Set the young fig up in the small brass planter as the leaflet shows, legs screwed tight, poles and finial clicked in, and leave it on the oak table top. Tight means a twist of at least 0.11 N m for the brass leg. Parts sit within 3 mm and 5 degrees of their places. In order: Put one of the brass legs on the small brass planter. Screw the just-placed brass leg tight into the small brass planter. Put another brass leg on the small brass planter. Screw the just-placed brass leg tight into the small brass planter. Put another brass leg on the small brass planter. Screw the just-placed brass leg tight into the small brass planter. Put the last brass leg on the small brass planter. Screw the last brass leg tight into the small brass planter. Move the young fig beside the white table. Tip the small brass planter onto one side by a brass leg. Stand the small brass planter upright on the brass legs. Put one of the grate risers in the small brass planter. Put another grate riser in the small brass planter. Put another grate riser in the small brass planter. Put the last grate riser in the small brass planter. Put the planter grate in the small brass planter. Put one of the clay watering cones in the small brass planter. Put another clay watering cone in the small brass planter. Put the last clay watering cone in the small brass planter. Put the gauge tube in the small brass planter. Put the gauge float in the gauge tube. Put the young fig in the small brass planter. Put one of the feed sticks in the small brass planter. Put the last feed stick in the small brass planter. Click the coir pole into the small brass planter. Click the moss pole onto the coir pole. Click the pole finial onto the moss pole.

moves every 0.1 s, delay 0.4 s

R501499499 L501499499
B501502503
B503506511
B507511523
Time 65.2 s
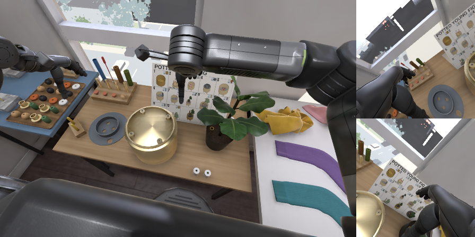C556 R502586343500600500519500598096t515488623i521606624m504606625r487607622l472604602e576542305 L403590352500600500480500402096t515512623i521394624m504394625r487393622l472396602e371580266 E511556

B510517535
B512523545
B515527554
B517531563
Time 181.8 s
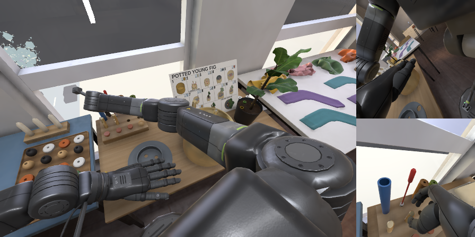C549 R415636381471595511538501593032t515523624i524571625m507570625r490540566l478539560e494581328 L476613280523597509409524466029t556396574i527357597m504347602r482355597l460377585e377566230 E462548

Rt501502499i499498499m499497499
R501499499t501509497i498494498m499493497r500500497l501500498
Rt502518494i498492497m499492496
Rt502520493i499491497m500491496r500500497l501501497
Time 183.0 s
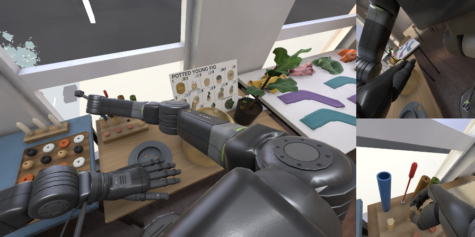C549 R415638381470595510537502593010t514534623i524559625m506559625r490540560l479539555e495583327 L476613280523597509409524466029t556396574i527357597m504347602r482355597l460377585e377566230 E462548

R542461486499453501500t503522492i498489496m499487494r499501499l500501499e576483523
R546462487500452501500t503521492l500501499
R546467489500453501500r500501499
R545471492499454501500t502520493m500488494r500502499
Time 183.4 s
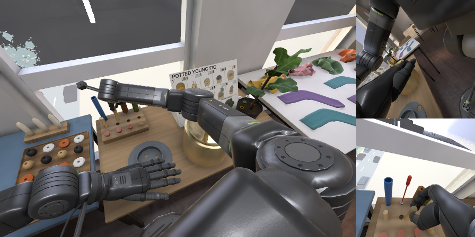C549 R425621377469595494488502599009t514534623i523559625m506559625r490541557l479540552e521579341 L476613280523597509409524466029t556396574i527357597m504347602r482355597l460377585e377566230 E462548

R544475494498456501500t502519494m500489495
R544477495498457501500
R546478496499455501500t502518494i499491497
R548478497499453501500t502516494m500490495
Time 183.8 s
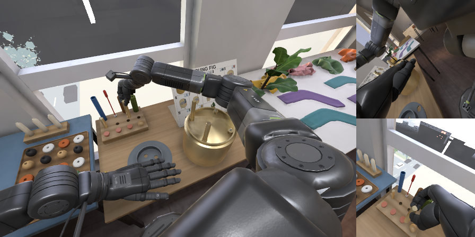C549 R441609372477595478435502576009t514534623i523559625m505558625r490542556l478541551e542573345 L476613280523597509409524466029t556396574i527357597m504347602r482355597l460377585e376566230 E462548

R551480498499451501500t502514495i499492498m500491496 L500499503
R553481498499449500500i498493498 L501498509
R554484498499449500500t501514496 L503501523
R554485499499449500500t501513496e484483506 L505505536
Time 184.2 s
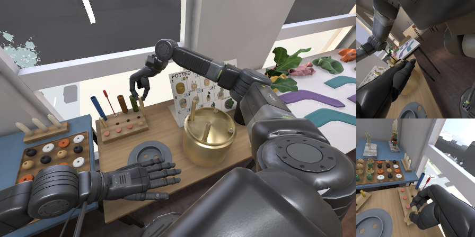C549 R463599370497595468401502515009t514534624i524559625m506558625r490543556l478541551e554567345 L476613280523597509409524466029t556396574i527357597m504347602r482355597l460377585e376566230 E462548

R546488500499457499500m500492496e489480505 L506507539
R535490500499467499500t501512496i499494498e495477504 L506506533
R528493499499473499500e500471503 L506505527
R526493498500475500500e504463502 L505504526
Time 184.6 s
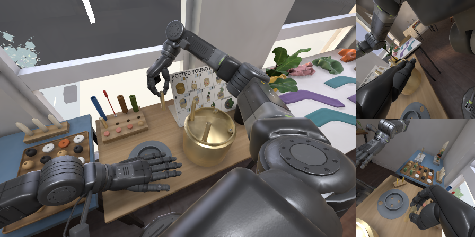C549 R487593370518595473416501446010t514533624i524559625m506558625r490543556l478541551e550562347 L477614289522597508409524466029t556396574i527357597m504347602r482355597l460377585e380566236 E462548

R527493499500475500500t501513496e505458499 L507504527
R529494499500474500500e503459499 L509505528
R529495499500474500500e501461496 L511506528
R531495499500473500500e502465496 L511506529
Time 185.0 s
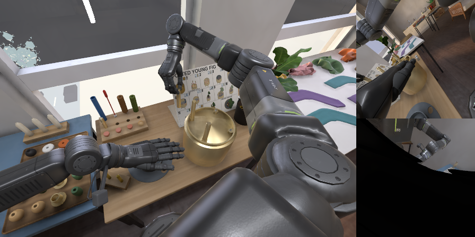C550 R500590370528595483447501415010t514533624i524559625m507558625r490543556l478541551e550550347 L480616302522597508409524466029t556396574i527357597m504347602r482355597l460377585e385568244 E462548

R538494499500465500500e507464492 L518507537
R548494498500456500500e516468490 L526509544
R552496497499451500500e527476487 L533511543
R551499497499450499500e536486485 L536511538
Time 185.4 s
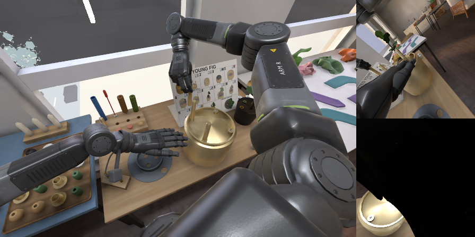C550 R512588371531595495482501402010t514533624i524559625m507558625r490543556l478541551e552534346 L484619315523597508409524466029t556396574i527357597m504347602r482355597l460377585e393571253 E462548

R544504496500451499500e540497485 L530511526501500500500
R535508495500454499500e540506485 L520511513
R520511496500466499500 L508513504
R508512497500480499500 L502514500
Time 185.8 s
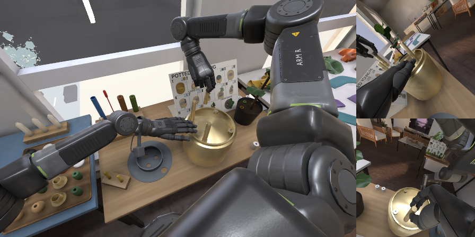C550 R533587371527595515547500412010t514533624i524559625m507558625r490543556l478541551e563523340 L497624333523597508409524466029t556396574i527357597m504347602r482355597l460377585e412575265 E462548

R501509499501491499500 L499509500
L499503499
hold
hold
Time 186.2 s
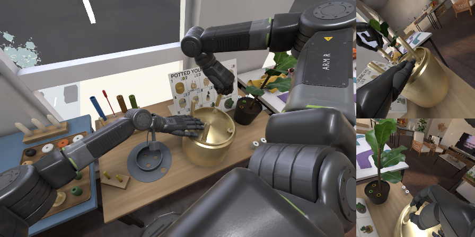C550 R542591370517595526583500445010t514533624i524559625m507558625r490543556l478541551e575526336 L502629337523597508409524466029t556396574i527357597m504347602r482355597l460377585e418579268 E462548

hold
hold
hold
R498498498 L499499498
hold
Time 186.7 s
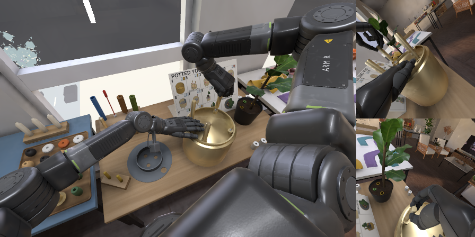C550 R542593370517595527585500447010t514533624i524559625m507558625r490543556l478541551e575526336 L502630337523597509409524466029t556396574i527357597m504347602r482355597l460377585e419579267 E462548

L499498499
hold
hold
L500499498
L500500498
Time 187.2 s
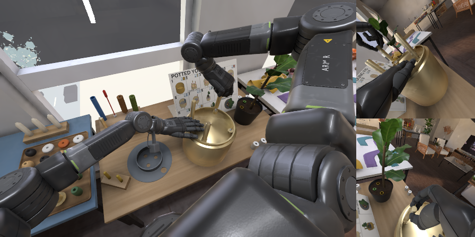C550 R542593370517595527585500447010t514533624i524559625m507558625r490543556l478541551e575526336 L502631336523597509409524466029t556396574i527357597m504347602r482355597l460377585e419579267 E462548

L499503498
L500505499
L500506499
L500506499
L499507498
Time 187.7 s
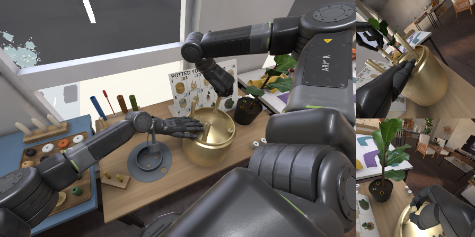C550 R542593370517595527585500447010t514533624i524559625m507558625r490543556l478541551e575526336 L501631336523597509409524466029t556396574i527357597m504347602r482355597l460377585e419580267 E462548

L500506498
L500506499
Rt502513496m499491496 L500506499l500500499
L500506499m500502503l500500499
